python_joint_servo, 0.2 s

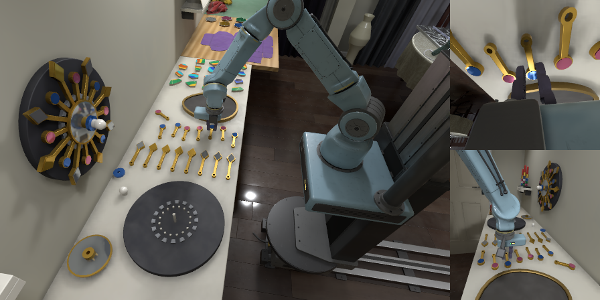R joints 26 48 22 108 -41 36 -84, 547 -91 829, 0 0 -100, 100 4 0, 17. Torso joints 525. Base. Camera 435 662 1514, 5 -68 -73, -99 -14 6
arm.servo_j([0.454, 0.831, 0.378, 1.884, -0.724, 0.620, -1.459])
arm.gripper.move(0.017)
torso.move(0.525)
base.move(0.000, 0.000, 0.000)

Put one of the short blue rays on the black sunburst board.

arm.servo_j([0.445, 0.852, 0.365, 1.874, -0.731, 0.605, -1.447])
